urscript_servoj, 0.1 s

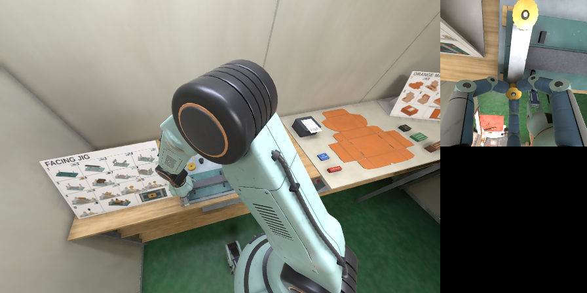R joints -41 31 117 -10 26 163, 312 288 69, 0 0 -100, -39 -92 0, 18, tips 0 -17 131, 16 5 132, -15 9 132. Torso joints 290. Base. Camera 45 192 734, 59 -15 -79, -24 -97 0
servoj([-0.7128, 0.5495, 2.0483, -0.1789, 0.4573, 2.8465])
rq_move(223)
set_thumb([0.000, -0.017, 0.131])
set_index([0.016, 0.005, 0.132])
set_middle([-0.015, 0.009, 0.132])
set_torso([0.290])
set_base([0.000, 0.000, 0.0000])

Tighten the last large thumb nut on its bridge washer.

servoj([-0.7142, 0.5444, 2.0522, -0.1798, 0.4565, 2.8585])
rq_move(216)
set_thumb([0.000, -0.020, 0.131])
set_index([0.018, 0.007, 0.132])
set_middle([-0.018, 0.010, 0.132])
